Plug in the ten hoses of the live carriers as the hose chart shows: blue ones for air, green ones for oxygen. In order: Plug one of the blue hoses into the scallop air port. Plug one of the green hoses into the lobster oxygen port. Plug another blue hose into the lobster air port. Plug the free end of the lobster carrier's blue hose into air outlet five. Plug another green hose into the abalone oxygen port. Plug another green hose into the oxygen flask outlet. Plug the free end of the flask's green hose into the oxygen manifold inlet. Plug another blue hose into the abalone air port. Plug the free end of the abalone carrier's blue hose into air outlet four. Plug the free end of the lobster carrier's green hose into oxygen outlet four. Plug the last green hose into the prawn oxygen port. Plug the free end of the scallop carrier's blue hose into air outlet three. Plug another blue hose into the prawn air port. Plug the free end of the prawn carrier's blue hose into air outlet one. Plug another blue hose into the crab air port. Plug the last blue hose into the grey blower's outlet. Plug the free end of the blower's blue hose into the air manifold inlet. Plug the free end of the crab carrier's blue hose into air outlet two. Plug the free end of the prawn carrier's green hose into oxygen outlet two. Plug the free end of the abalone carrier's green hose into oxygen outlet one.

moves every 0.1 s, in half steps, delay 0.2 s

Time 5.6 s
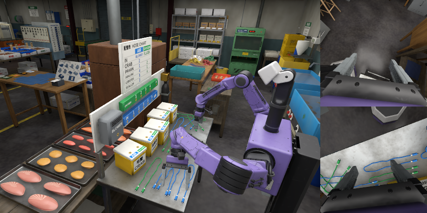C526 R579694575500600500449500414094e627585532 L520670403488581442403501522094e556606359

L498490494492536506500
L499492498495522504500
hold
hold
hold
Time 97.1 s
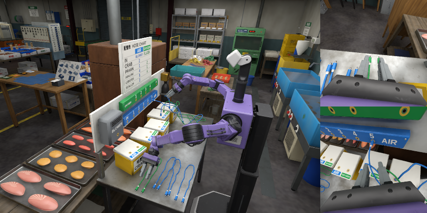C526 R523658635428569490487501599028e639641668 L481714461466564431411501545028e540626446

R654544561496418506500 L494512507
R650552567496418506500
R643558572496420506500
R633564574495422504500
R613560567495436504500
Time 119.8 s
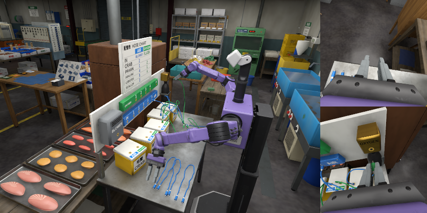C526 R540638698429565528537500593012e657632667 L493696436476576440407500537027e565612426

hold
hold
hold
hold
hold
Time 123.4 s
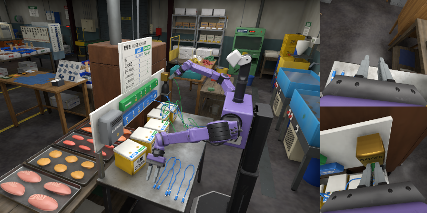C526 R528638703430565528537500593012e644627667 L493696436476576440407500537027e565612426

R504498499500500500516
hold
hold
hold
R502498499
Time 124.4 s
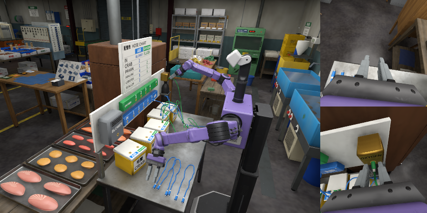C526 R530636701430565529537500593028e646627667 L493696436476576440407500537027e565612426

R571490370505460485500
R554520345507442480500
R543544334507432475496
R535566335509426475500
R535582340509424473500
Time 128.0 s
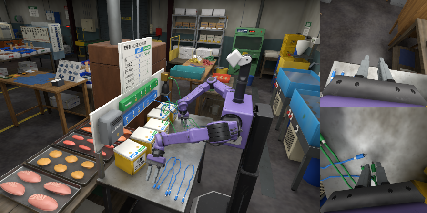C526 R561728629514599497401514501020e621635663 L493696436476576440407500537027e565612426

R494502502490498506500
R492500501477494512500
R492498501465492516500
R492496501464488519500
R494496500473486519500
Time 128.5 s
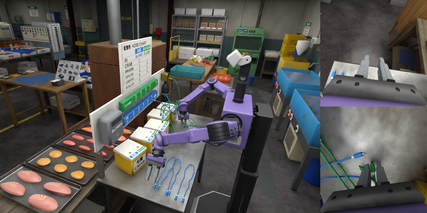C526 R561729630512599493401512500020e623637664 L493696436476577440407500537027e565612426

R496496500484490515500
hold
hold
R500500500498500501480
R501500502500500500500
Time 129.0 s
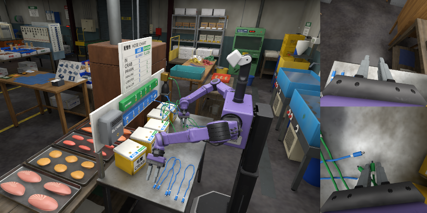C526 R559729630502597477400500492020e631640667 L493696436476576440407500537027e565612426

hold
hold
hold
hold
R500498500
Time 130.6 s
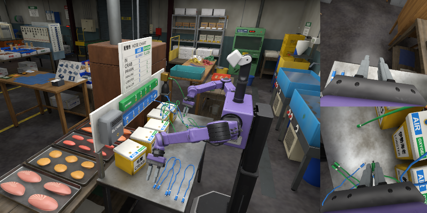C526 R558694624470592473412485546012e653637668 L493696436476576440407500537027e565612426

R411352536477590529500
R398360547479588528500e450462499
R389368557480588530500
R380378566481586529500
R376390571481586529500
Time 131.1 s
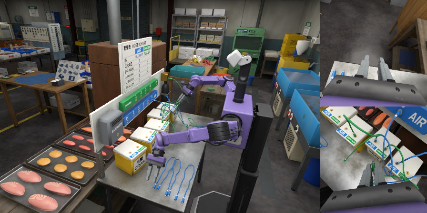C526 R544664629442580488459484590012e652631668 L493696436476576440407500537027e565612426

R375404574483582526500
R383422573484576526500
R406446561487564520500
R434468546491548516500
R464484528496528510500
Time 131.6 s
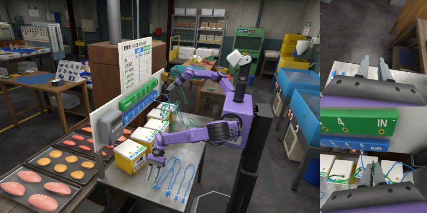C526 R520643643429569516516494599012e635621664 L493696436476576440407500537027e565612426

R486494512498514505500
hold
hold
hold
hold
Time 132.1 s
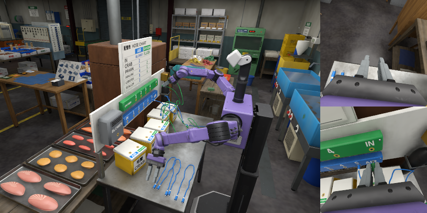C526 R511638649429565528537500593012e627618662 L493696436476576440407500537027e565612426

R500500500
R493500505
R478500511501500502500
R461500516501502504500
R446502522502502506500
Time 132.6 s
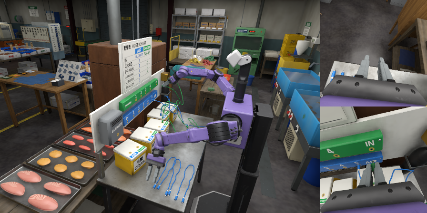C526 R511638649429565528537500593012e627618662 L493696436476576440407500537027e565612426

R445502520
R455502518
R468500513
R480500510
R488500507
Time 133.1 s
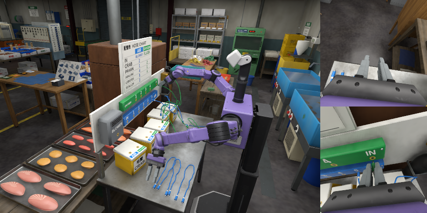C526 R502639652428563529538500593012e621618659 L493696436476576440407500537027e565612426

hold
hold
hold
hold
R488500507
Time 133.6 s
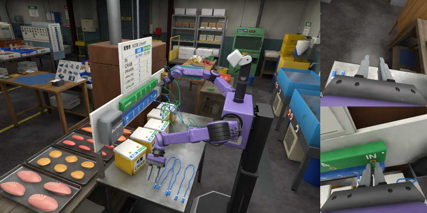C526 R500639653428563529538500593012e619618659 L493696436476576440407500537027e565612426

R482500509
R477502512
R472502511503500503500 L496502501
R472504511
R474504510 L494504500
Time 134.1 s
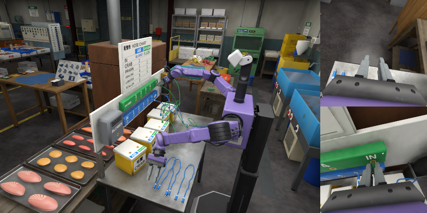C526 R500639653429564529538500593012e618618658 L494695436476576440407500537027e565612426

R483502507
R493500503
R494500502
R494500502
R494500502
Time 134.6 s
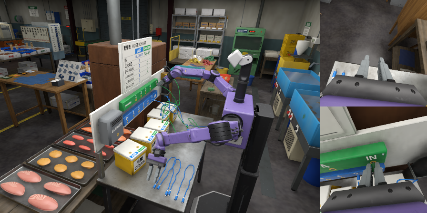C526 R499639653429563530538499593012e618618658 L494695436476576440407500537027e565612426

R495500504 L496502501
hold
hold
hold
hold
R494500502504500511500
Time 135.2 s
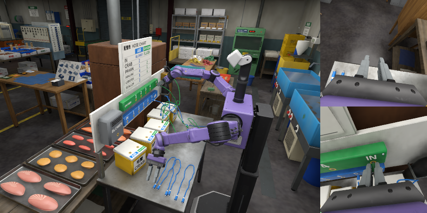C526 R499639653428563530538499593012e619618658 L493696436476576440407500537027e565612426

R494502502507500519500
R485504506508500520500
R478504511
R477504512
hold
R485502506500500500500 L493504503
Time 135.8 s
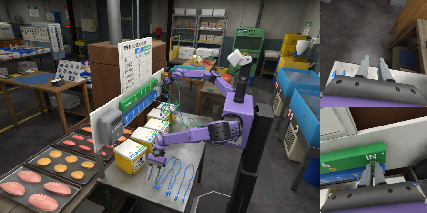C526 R499639653423556531538500593012e620620660 L494695436476576440407500537027e565612426

R494500502499500496500
hold
R496500501
hold
hold
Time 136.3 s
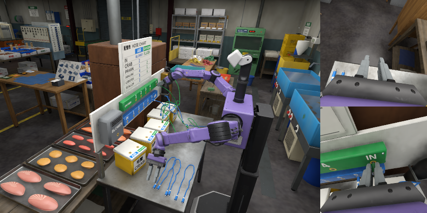C526 R499639653425558531538500593012e620619659 L493696436476576440407500537027e565612426

R494500502
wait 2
R495500504497500493500
R495498504493500483500
R493496505490500474500
R490498506489500472500
R483500507492500480500
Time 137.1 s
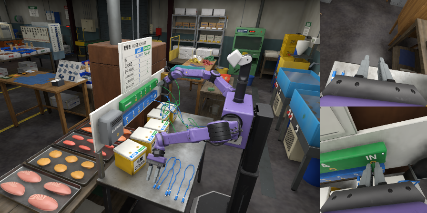C526 R499639653427561530538500593012e619618659 L493696436476576440407500537027e565612426

R476504510
R477506512
R480508510
R491504504503500507500
R502502499504500511500
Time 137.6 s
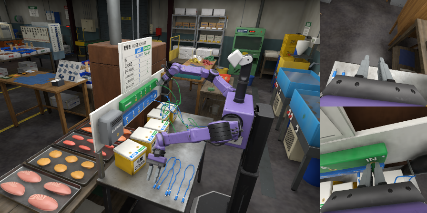C526 R499638654436572526537500593012e614616655 L494695436476576440407500537027e565612426

R504500499504500511500
R504500499
R504500500 L498500501
hold
hold
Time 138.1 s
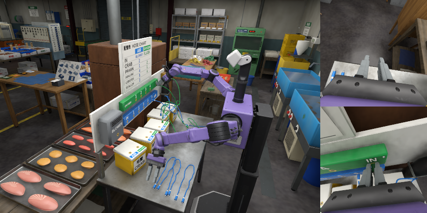C526 R498638654432568527537500593012e616616656 L493696436476576440407500537027e565612426

hold
R504500499500500500516
hold
hold
hold
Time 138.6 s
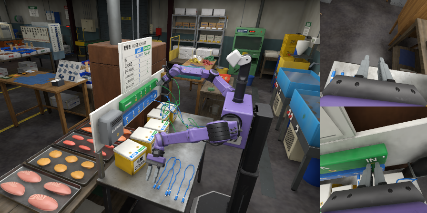C526 R498638654432568527537500593017e616616657 L493696436476576440407500537027e565612426

R502498499 L503500501
R511488496 L516508507498498501500e493482516
R526474490500498500500 L534518514493494503500e483462537
R551456482500486500500 L570538530489490504500e467440567
R575444477500470500500 L601554543484488504500
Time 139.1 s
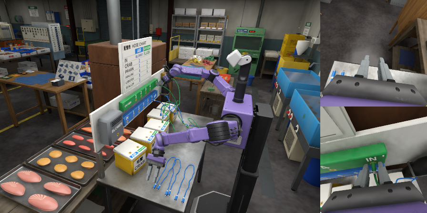C526 R499638653432568528537500593028e617616657 L493696437476576440407500537027e565611427

R604442474498450501500 L626568555483486505500
R630450476499432503500 L636574560483486505500
R649472479499420503500 L637580557483486505500e415518588
R660494485499414503500 L633580552484488504500e412538591
R659524492499412503500 L609572536488490503500e424548574
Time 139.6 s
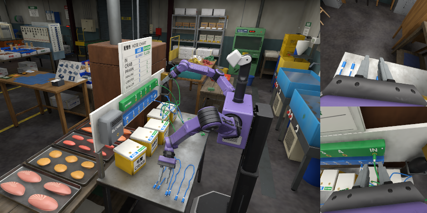C526 R514629649427568512517500599028e631617662 L512706445479569431404500530027e555603441

R655548500498414501500 L577558521
R647572508498416501500 L542538507498496501500
R639588513496418501500
R629604520496422501500
R616616527496428501500
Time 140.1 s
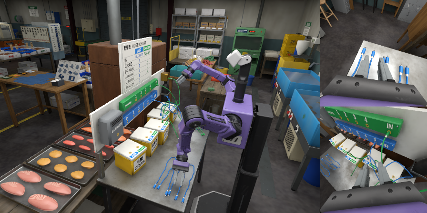C526 R544633648431566471461500592028e658633667 L532719452481562424403500524027e541610455

R603628532498434501500 L500500500
R590636537498438501500
R578640538498444501500
R563634539498452501500
R546614533
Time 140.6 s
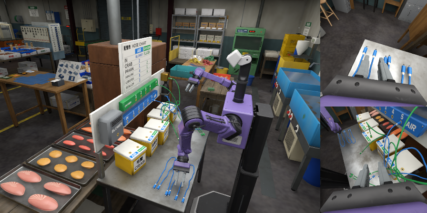C526 R567655653452565441423500563028e672643664 L532720452482563424403500523027e541611456

R528586526500484500500
R514552514
hold
hold
hold
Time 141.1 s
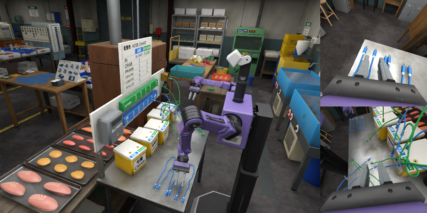C526 R576676659465564431411500546028e673645664 L532720452482563424403500523027e541611455

R500502500
hold
L496506491
L490516476502500499500
L484528459
L481540447504500499500e507528458
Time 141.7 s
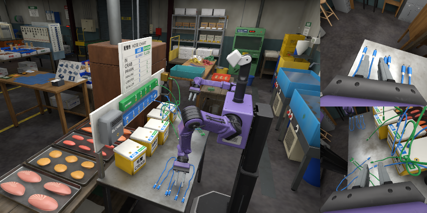C526 R576678659465564432411500546028e673645664 L532721451482563424403500524027e541611455

L482542445e506530461
L487538451e506530465
L491528467
L495518483
L498510494
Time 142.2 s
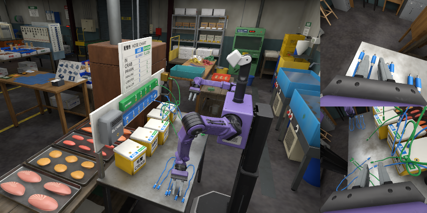C526 R576678659465564432411500546028e673645664 L529728441482564425403501523027e542616449

L499506498
hold
hold
hold
L500502500500500500472
hold
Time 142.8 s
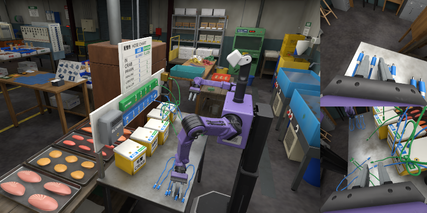C526 R576678659465564432411500546028e673645664 L528730440482564425403500523027e542618448

hold
hold
hold
hold
Le507510480
Le520524453
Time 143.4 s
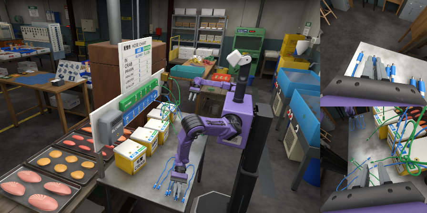C526 R576678659465564432411500546028e673645664 L528730440482564425403500524011e541618448

Le533540426
Le545552413
Le552562410
Le556566415
Le556570426
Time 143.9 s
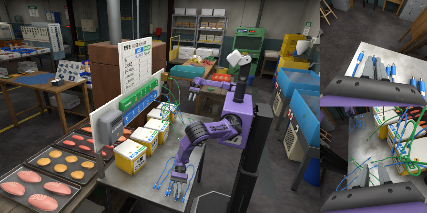C526 R576678659465564432411500546028e673645664 L529730440482564425403500523011e545622439

L499500498e559572433
L499486498e558554445
L502468499500494500500
L509436512501476502500
L522406528500452500500e486440523
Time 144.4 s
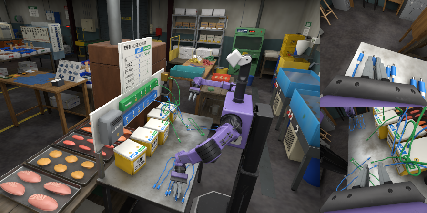C526 R576678659465564432411500546028e673645664 L529729440483564425403501523011e557635424

L533378549500432500500e465396553
L543360569497418499500e461368574
L549350584497412499500e469354590
L553348595499410498500e489352597
L555348601499412498500e512364588
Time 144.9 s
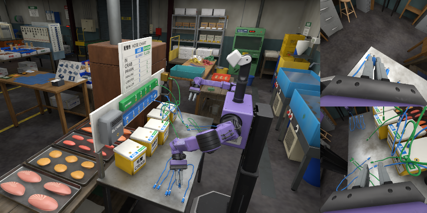C526 R576678659465564432411500546028e673645664 L533709448509565424401499488011e556624427

L555350605499414498500e529374583
L554352608499416498500e544382584
L551352611499416498500e558386586
L550354614499418498500e571392590
L548356614501420497500e577408579
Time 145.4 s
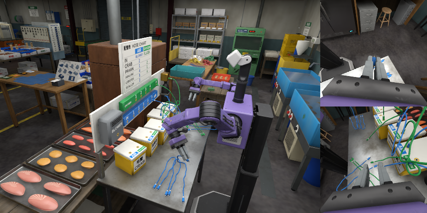C526 R576678659465564432411500546028e673645664 L544680467548565441423499436011e558598444

L543374601501430497500e547466505
L534396585501442497500e514524443
L528414569501452497500e487560408
L522420560499454498500e482566417
L527404573499448498500e486558432
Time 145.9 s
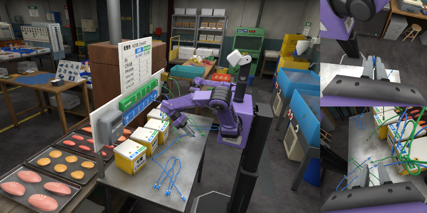C526 R577678660465564432411500546028e673645664 L552654487570565470461500408011e569584452

L534384594499438498500e489550446
L541366613499430498500e494538459
L543358618501426497500e495530472
L541356617500424496500e493524481
L538356616503426497500e486520491
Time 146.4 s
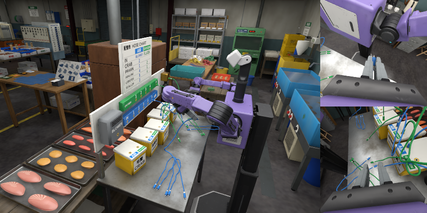C526 R576678660465564432411500546028e673645664 L558634504575566499498500400011e567595438

L534358616501426497500e481514501
L534362616503430497500e479504513
L531370610503436497500e479496523
L528384603503448497500e479486534
L516410595503464497500e481474549
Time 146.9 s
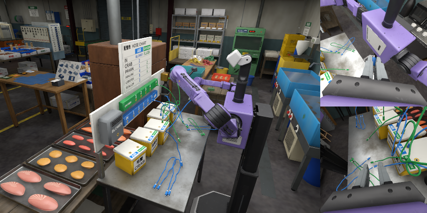C526 R576678659465564432411500546028e673645664 L565607526567566534545500411011e565598437

L502444585502482499500e483468559
L480500573500498511500e482472557
L459554559497510525500
L441604545496520543500
L428632535492526555500
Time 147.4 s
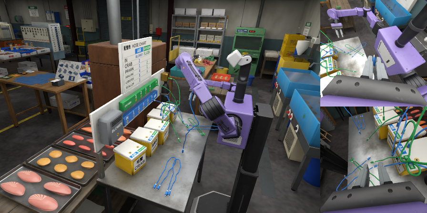C526 R576678659465564432411500546028e673645664 L566594543559567546560502420011e561593446

L417648529491532564500e474498538
L408654528489534569500e471502540
L399656532490536573500e467508541
L393656534489536575500e467510541
L388650537490538577500e471508546
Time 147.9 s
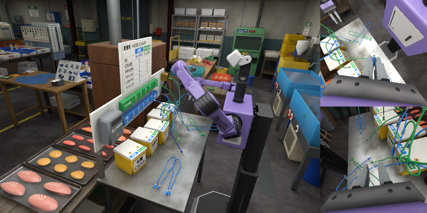C526 R576678659465564432411500546028e673645664 L551621550537587532540516410011e556592454

L385646540490538577500e474506549
L382640543491540579500e472508554
L382636550489540580500e469512558
L384632555490542582500e468516565
L388628560490542584500e469518573
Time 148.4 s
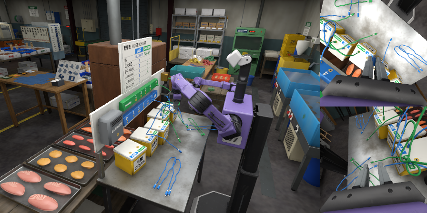C526 R576678659465564432411500546028e673645664 L528650558496598521505521402011e550594464

L402618561492540581500e473518578
L419606556492538577500e477518578
L448582547494532561500
L470558533496524545500
L489532520
